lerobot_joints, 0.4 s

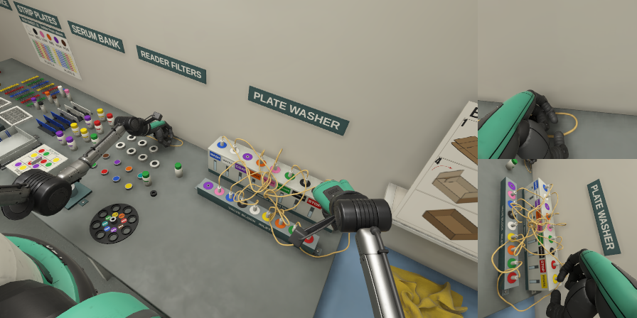R joints 32 78 -26 114 72 -55 -22, 499 -339 239, 31 -28 -91, 70 72 1, 6, tips 18 32 106, 18 62 108, 6 43 74, -10 40 66, -21 39 59. L joints 35 12 5 57 22 -47 21, 667 302 20, 23 -43 -87, -88 -47 -1, 6, tips 17 -32 106, 18 -62 108, 6 -44 74, -10 -40 66, -21 -39 59. Torso joints 353. Base. Camera 77 -306 754, 63 32 -70, 51 -86 7
{"right_j1.pos": 31.9, "right_j2.pos": 78.1, "right_j3.pos": -25.9, "right_j4.pos": 114.5, "right_j5.pos": 72.4, "right_j6.pos": -55.4, "right_j7.pos": -22.0, "right_grip.pos": 6, "right_thumb_x.pos": 17.7, "right_thumb_y.pos": 32.3, "right_thumb_z.pos": 106.3, "right_index_x.pos": 17.9, "right_index_y.pos": 62.3, "right_index_z.pos": 107.6, "right_middle_x.pos": 6.3, "right_middle_y.pos": 43.4, "right_middle_z.pos": 74.3, "right_ring_x.pos": -9.7, "right_ring_y.pos": 40.1, "right_ring_z.pos": 66.1, "right_little_x.pos": -21.1, "right_little_y.pos": 39.2, "right_little_z.pos": 59.5, "left_j1.pos": 35.2, "left_j2.pos": 11.7, "left_j3.pos": 5.4, "left_j4.pos": 56.8, "left_j5.pos": 21.8, "left_j6.pos": -47.4, "left_j7.pos": 21.0, "left_grip.pos": 6, "left_thumb_x.pos": 17.5, "left_thumb_y.pos": -31.8, "left_thumb_z.pos": 106.1, "left_index_x.pos": 17.9, "left_index_y.pos": -61.9, "left_index_z.pos": 107.6, "left_middle_x.pos": 6.3, "left_middle_y.pos": -43.6, "left_middle_z.pos": 74.1, "left_ring_x.pos": -9.8, "left_ring_y.pos": -39.9, "left_ring_z.pos": 66.3, "left_little_x.pos": -21.5, "left_little_y.pos": -38.7, "left_little_z.pos": 59.4, "t1.pos": 353.2, "forward.pos": 0.0, "left.pos": 0.0, "turn_left.pos": 0.0}

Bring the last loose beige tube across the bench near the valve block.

{"right_j1.pos": 31.9, "right_j2.pos": 78.1, "right_j3.pos": -26.0, "right_j4.pos": 114.5, "right_j5.pos": 72.3, "right_j6.pos": -55.3, "right_j7.pos": -22.1, "right_grip.pos": 6, "right_thumb_x.pos": 17.6, "right_thumb_y.pos": 32.3, "right_thumb_z.pos": 106.3, "right_index_x.pos": 18.2, "right_index_y.pos": 62.0, "right_index_z.pos": 107.3, "right_middle_x.pos": 6.2, "right_middle_y.pos": 43.6, "right_middle_z.pos": 73.9, "right_ring_x.pos": -9.8, "right_ring_y.pos": 40.1, "right_ring_z.pos": 65.9, "right_little_x.pos": -20.9, "right_little_y.pos": 39.2, "right_little_z.pos": 59.5, "left_j1.pos": 34.6, "left_j2.pos": 12.7, "left_j3.pos": 2.6, "left_j4.pos": 55.7, "left_j5.pos": 21.9, "left_j6.pos": -44.9, "left_j7.pos": 24.5, "left_grip.pos": 6, "left_thumb_x.pos": 17.5, "left_thumb_y.pos": -31.7, "left_thumb_z.pos": 106.2, "left_index_x.pos": 18.2, "left_index_y.pos": -62.0, "left_index_z.pos": 107.5, "left_middle_x.pos": 5.7, "left_middle_y.pos": -43.6, "left_middle_z.pos": 73.9, "left_ring_x.pos": -9.9, "left_ring_y.pos": -39.5, "left_ring_z.pos": 66.1, "left_little_x.pos": -21.3, "left_little_y.pos": -38.6, "left_little_z.pos": 59.4, "t1.pos": 353.7, "forward.pos": 0.0, "left.pos": 0.0, "turn_left.pos": 0.0}
